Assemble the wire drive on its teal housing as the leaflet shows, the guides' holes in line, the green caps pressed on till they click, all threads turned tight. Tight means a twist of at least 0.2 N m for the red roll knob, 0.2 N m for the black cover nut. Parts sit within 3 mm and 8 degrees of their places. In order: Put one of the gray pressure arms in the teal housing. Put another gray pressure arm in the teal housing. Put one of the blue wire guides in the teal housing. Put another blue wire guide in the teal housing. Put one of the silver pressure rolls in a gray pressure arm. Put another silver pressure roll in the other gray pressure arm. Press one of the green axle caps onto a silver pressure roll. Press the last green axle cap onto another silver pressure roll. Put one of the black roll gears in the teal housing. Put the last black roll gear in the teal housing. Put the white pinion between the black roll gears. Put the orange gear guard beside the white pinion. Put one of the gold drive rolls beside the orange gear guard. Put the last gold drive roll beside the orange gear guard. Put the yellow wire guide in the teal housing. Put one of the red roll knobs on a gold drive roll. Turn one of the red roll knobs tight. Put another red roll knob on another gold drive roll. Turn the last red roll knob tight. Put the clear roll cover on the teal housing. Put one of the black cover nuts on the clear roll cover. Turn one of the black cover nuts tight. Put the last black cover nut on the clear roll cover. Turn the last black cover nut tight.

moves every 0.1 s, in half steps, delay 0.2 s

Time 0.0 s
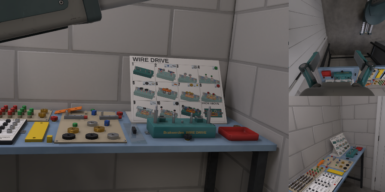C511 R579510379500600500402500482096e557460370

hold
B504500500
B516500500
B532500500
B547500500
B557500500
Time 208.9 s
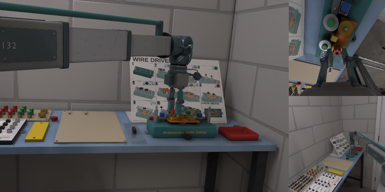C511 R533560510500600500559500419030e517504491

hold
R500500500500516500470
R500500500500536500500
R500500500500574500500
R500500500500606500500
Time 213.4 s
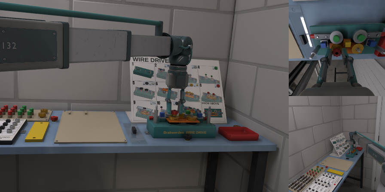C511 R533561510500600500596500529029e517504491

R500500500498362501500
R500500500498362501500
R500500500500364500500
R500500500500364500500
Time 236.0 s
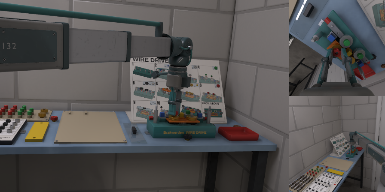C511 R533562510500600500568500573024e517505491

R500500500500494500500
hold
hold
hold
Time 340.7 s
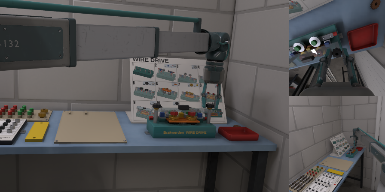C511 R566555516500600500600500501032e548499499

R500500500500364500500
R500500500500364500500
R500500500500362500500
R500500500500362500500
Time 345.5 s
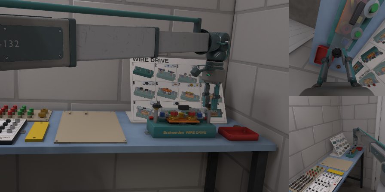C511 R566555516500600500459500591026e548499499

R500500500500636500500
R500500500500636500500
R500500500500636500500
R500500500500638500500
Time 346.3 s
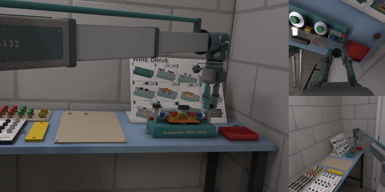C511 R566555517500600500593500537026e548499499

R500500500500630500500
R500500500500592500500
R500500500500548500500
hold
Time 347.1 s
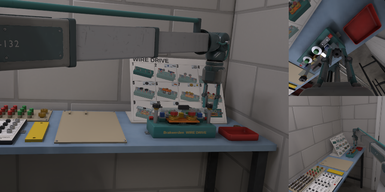C511 R566555517500600500586500449026e548499499

R500500500500428500500
R500500500500396500500
R500500500500374500500
R500500500500366500500
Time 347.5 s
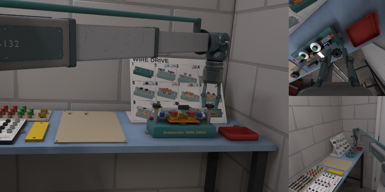C511 R566555517500600500596500473032e548499499

R500500500500362500500
R500500500498362501500
R500500500498362501500
R500500500500364500500
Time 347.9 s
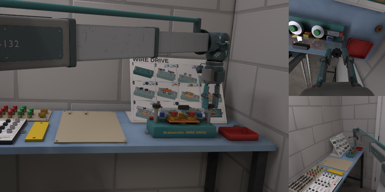C511 R566555517500600500582500557032e548499499

R500500500500364500500
R500500500500364500500
R500500500500362500500
R500500500500362500500
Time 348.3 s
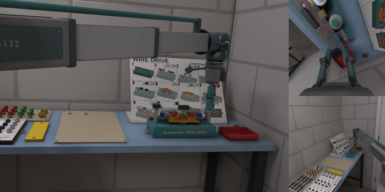C511 R566555517500600500526500597032e548499499

R500500500500362500500
R500500500500364500500
R500500500498364501500
R500500500498362501500
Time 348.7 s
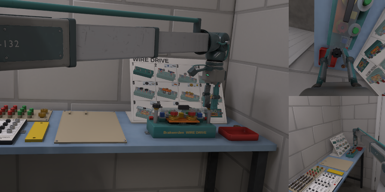C511 R566555517500600500439500579032e548499499

R500500500500362500500
R500500500500362500500
R500500500500364500500
R500500500500364500500
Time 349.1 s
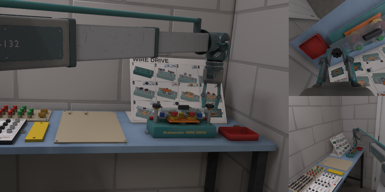C511 R566555517500600500402500521032e548499499

R500500500500364500500
R500500500500362500500
R500500500500362500500
R500500500500362500500
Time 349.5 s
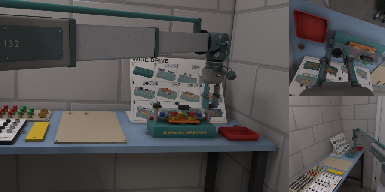C511 R566555517500600500417500444032e548499499

R500500500500364500500
R500500500500364500500
R500500500500362500500
R500500500500370500500
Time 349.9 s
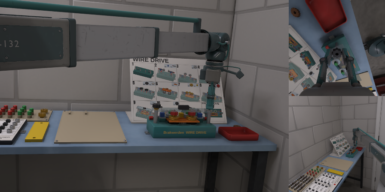C511 R566555517500600500483500401032e548499499

R500500500500408500500
R500500500500452500500
R500500500500484500500
hold
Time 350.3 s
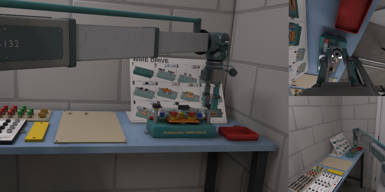C511 R566555517500600500549500413032e548499499

hold
R500500500500516500468
R500500500500536500500
R500500500500574500500
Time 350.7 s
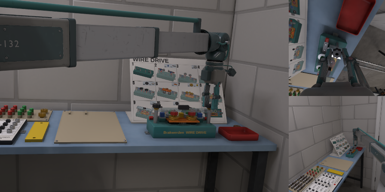C511 R566555517500600500552500415032e548499499

R500500500500604500500
R500500500500626500500
R500500500500634500500
R500500500500638500500
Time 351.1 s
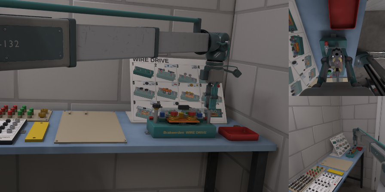C511 R566555516500600500511500401026e548499499

R500500500500638500500
R500500500500638500500
R500500500500638500500
R500500500500638500500
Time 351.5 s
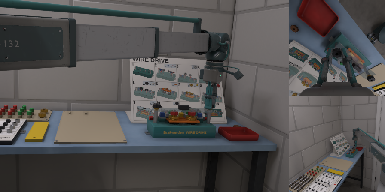C511 R566555516500600500428500430025e548499499

R500500500500636500500
R500500500500636500500
R500500500500636500500
R500500500499638498500
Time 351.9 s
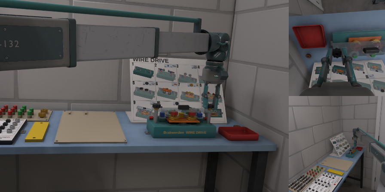C511 R566555516500600500400500503025e549500499

R500500500499638498500
R500500500499638498500
R500500500500638500500
R500500500500638500500
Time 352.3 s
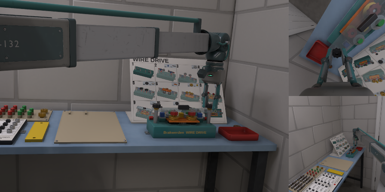C511 R566555516500600500426500568025e549500499

R500500500500638500500
R500500500499636498500
R500500500499636498500
R500500500499636498500
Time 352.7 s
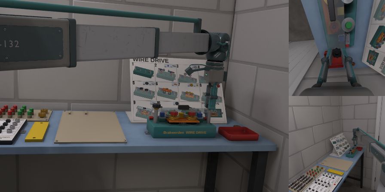C511 R566555516500600500508500600025e549500499

R500500500500638500500
R500500500500638500500
R500500500500638500500
R500500500500638500500
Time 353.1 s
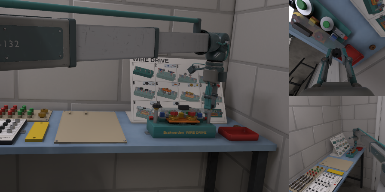C511 R566556517500600500578500563025e548500499

R500500500500638500500
R500500500500636500500
R500500500500630500500
R500500500500592500500
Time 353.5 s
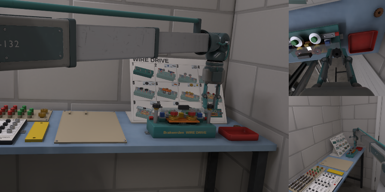C511 R566556517500600500600500497025e548500499

R500500500500550500500
hold
hold
hold
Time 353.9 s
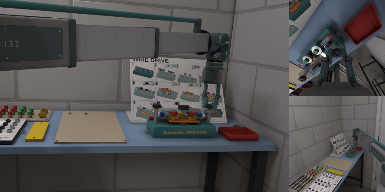C511 R566556517500600500586500449025e549500499

R500500500500484500510
R500500500500464500506
R500500500500426500500
R500500500500396500500
R500500500500374500500
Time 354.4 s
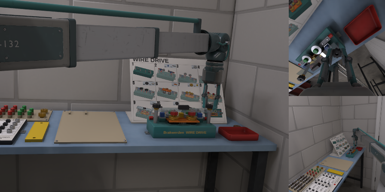C511 R566556517500600500590500455026e548500499

R500500500500366500500
R500500500500362500500
R500500500500362500500
R500500500500362500500
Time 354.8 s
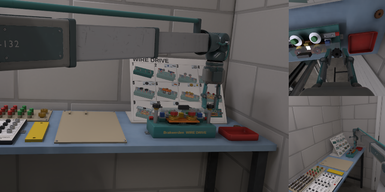C511 R566556517500600500595500530031e548500499

R500500500500364500500
R500500500500362500500
R500500500500362500500
R500500500500362500500
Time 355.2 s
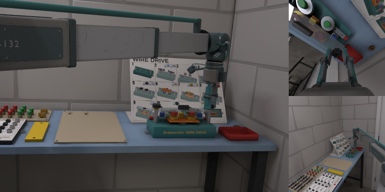C511 R566556517500600500553500585031e548500499

R500500500498364501500
R500500500498364501500
R500500500500364500500
R500500500500362500500
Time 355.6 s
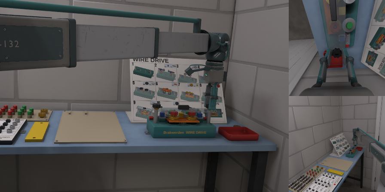C511 R566556516500600500475500597031e548500499

R500500500500362500500
R500500500500362500500
R500500500500362500500
R500500500500364500500
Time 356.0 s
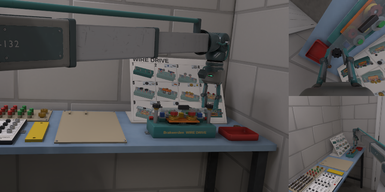C511 R566556516500600500413500549031e548500499

R500500500500364500500
R500500500500364500500
R500500500500362500500
R500500500500362500500
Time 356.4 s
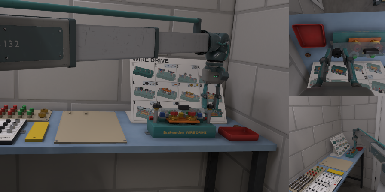C511 R566556516500600500404500471031e548500499

R500500500500362500500
R500500500500362500500
R500500500500364500500
R500500500500364500500
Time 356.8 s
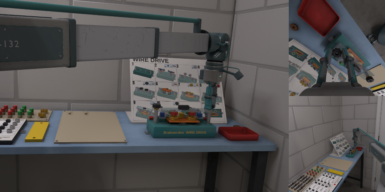C511 R566556517500600500464500407031e548500499

R500500500500370500500
R500500500500406500500
hold
hold
